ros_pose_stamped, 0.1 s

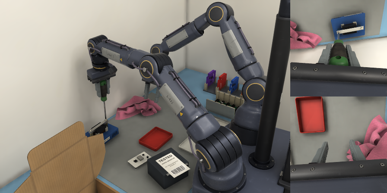R 530 -145 134, 3 34 -94, 100 -8 0, 50. L 656 39 225, 4 -1 -100, 34 94 1, 32. Base. Camera -202 952 939, 49 -70 -52, -83 -55 -5
right_pose: {position: {x: 0.5297, y: -0.1445, z: 0.1339}, orientation: {x: -0.724, y: -0.668, z: -0.128, w: 0.118}}
right_gripper: {position: 0.0500}
left_pose: {position: {x: 0.6560, y: 0.0387, z: 0.2250}, orientation: {x: 0.175, y: 0.984, z: 0.000, w: 0.023}}
left_gripper: {position: 0.0321}
base: {forward: 0.0000, left: 0.0000, turn_left: 0.000}

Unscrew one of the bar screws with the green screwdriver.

right_pose: {position: {x: 0.5296, y: -0.1446, z: 0.1339}, orientation: {x: -0.724, y: -0.668, z: -0.128, w: 0.118}}
left_pose: {position: {x: 0.6565, y: 0.0383, z: 0.2263}, orientation: {x: 0.412, y: 0.911, z: 0.007, w: 0.025}}
left_gripper: {position: 0.0001}
base: {forward: -0.0002, left: -0.0002, turn_left: 0.000}
